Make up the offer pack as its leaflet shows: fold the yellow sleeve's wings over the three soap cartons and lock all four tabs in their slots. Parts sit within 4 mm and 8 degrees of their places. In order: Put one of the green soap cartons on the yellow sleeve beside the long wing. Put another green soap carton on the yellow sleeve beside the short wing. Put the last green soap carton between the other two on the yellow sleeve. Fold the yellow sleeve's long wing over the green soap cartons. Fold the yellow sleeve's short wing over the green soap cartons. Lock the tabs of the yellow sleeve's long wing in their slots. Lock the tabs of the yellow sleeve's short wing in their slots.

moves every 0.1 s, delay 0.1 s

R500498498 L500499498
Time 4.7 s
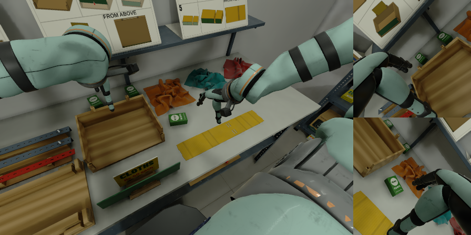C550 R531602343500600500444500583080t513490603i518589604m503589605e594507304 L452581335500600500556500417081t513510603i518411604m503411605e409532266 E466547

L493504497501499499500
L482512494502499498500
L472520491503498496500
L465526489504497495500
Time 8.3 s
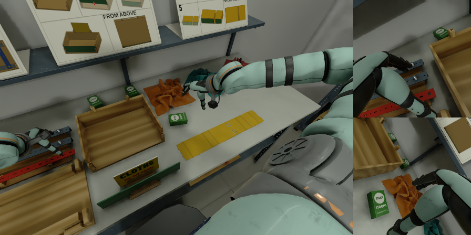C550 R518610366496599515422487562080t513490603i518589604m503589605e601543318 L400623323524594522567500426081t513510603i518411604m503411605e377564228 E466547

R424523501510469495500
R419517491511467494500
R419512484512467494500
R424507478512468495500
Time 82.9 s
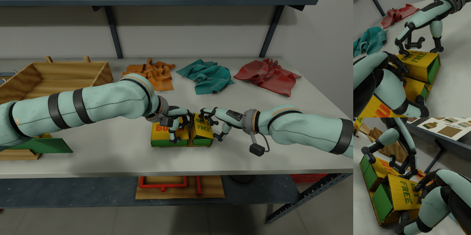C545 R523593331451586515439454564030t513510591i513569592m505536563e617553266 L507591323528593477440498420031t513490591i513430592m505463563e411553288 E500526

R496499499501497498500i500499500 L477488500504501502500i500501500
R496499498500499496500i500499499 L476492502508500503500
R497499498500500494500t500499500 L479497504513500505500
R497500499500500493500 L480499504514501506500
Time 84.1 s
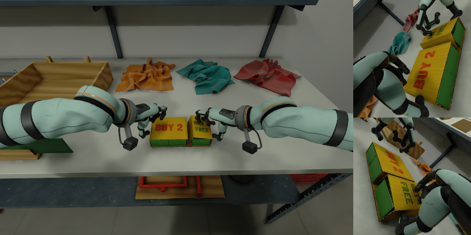C545 R522594330467593515432466564031t513509591i513569591m505536563e614550269 L485589329512598517438521425030t513490591i513431592m505463563e395552278 E500526

R500499499
L501498498
R500499499500501502500 L505498497497500498500
R500498498499503504500 L509498496492500496500
R501498498499502507500 L513497495488500495500
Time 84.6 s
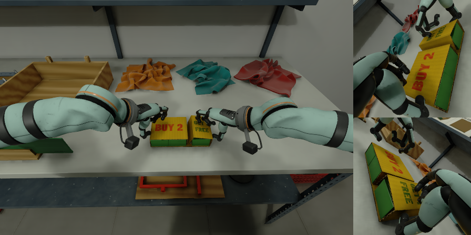C545 R523594331465593515433464565031t513509591i513570592m505536563e614550269 L487589329514598513438519424030t513490591i513431592m505463563e396552279 E500526

R501498498500501508500i499499500e503503497 L517497494486501495500
R501498499500501509500 L518497494486501495500
R501497499500501509500 L517497494486500494500
R501497498500501508500 L517498494485500494500
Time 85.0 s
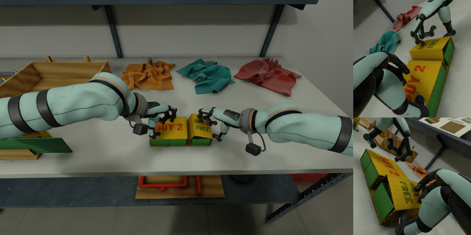C545 R523593330454588515439457567030t513509591i513569592m505536563e616551267 L494588326521597493438508422030t513490591i513431592m505463563e401550282 E500526

R500498498500501507500 L517499493486500495500
R499499498499501504500 L518503495491500497500e515502508
R499499498499501502500 L517507498
L512505499
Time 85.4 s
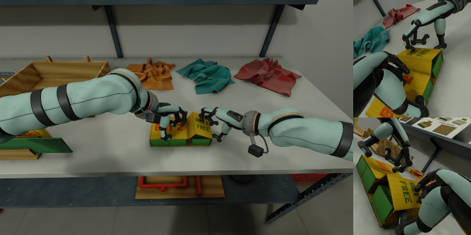C545 R523592330447584515444453568030t513509591i513569592m505536563e617554265 L502589323527593476438497421030t513490591i513431592m505463563e407551285 E500526

Ri500500499 L506502499500500499500
L503500499
L503500499
L503500499
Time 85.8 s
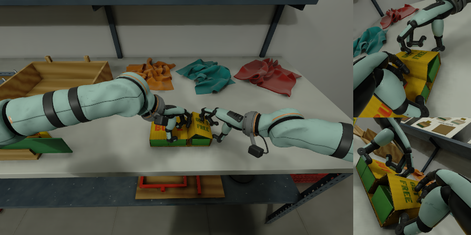C545 R523592330447583515445453569030t513509591i513569591m505536563e617554265 L505591323527593476439498421030t513490591i513431592m505463563e410552287 E500526

Ri500500501 L503500499
L502500499
hold
hold
Ri500501500 L496496498
